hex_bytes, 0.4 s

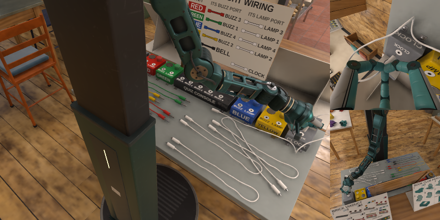R 544 680 613, 70 70 15, -51 35 79, 0, tips 0 -10 137, 5 3 134, -9 5 138. Base. Camera 781, 0 70 71, 100 -1 0

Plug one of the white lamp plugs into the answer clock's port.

83C82B8388057F7829EB3800800800800800800800800800800800800
